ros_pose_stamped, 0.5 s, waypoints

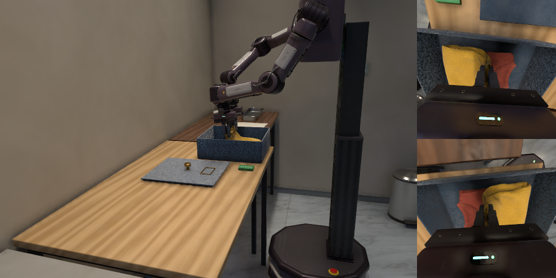R 474 -77 900, -10 1 -99, -99 0 10, 7. L 475 75 900, -10 -1 -99, 99 1 -10, 7. Base. Camera 59 1607 1333, 31 -91 -27, -95 -31 -4
right_pose: {position: {x: 0.4744, y: -0.0769, z: 0.8999}, orientation: {x: 0.706, y: -0.706, z: -0.040, w: 0.034}}
right_gripper: {position: 0.0073}
left_pose: {position: {x: 0.4747, y: 0.0754, z: 0.9000}, orientation: {x: -0.704, y: -0.709, z: 0.039, w: 0.035}}
left_gripper: {position: 0.0071}
base: {forward: 0.0000, left: 0.0000, turn_left: 0.000}

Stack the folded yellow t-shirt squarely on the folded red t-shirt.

right_pose: {position: {x: 0.4860, y: -0.0776, z: 0.8885}, orientation: {x: 0.705, y: -0.705, z: -0.054, w: 0.047}}
right_gripper: {position: 0.0047}
left_pose: {position: {x: 0.4859, y: 0.0748, z: 0.8889}, orientation: {x: -0.703, y: -0.708, z: 0.052, w: 0.046}}
left_gripper: {position: 0.0047}
base: {forward: 0.0000, left: -0.0002, turn_left: 0.000}
